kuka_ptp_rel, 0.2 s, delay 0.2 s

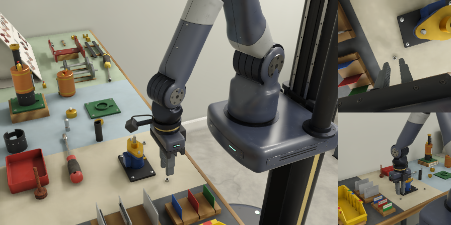R joints -16 34 114 0 32 16, 375 90 909, -1 0 -100, 0 -100 0, 22. Torso joints 563. Base. Camera 667 758 1519, -35 -78 -52, -91 40 0

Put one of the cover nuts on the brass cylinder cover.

PTP_REL {A1 0.07, A2 3.34, A3 0.06, A4 0.01, A5 -3.42, A6 -0.08}
